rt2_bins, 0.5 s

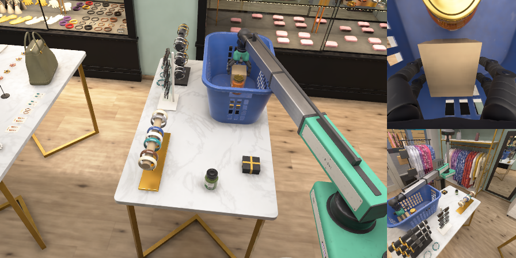R 412 -1018 77, 0 0 -100, 100 0 0, 103, tips 18 -60 147, 18 59 147, -18 59 147, -18 -60 146. Camera 560 616 1135, 5 -72 -69, -99 -10 3

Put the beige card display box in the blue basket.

0 128 128 166 128 128 128 45 128 128 128 128 128 128 128 128 128 128 128 128
